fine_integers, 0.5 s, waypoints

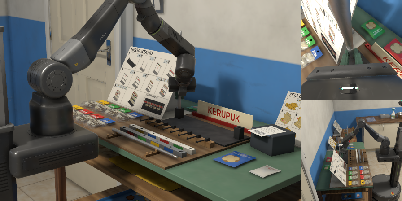R 704 72 117, 40 58 -71, 82 -57 0, 15. Base. Camera -607 -1383 617, 60 76 -26, 78 -62 1
70355,7203,11652,-23134,-12193,-9550,1534,0,0,0

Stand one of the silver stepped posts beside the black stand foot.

70391,7245,11202,-23127,-12174,-9544,3035,1,6,0
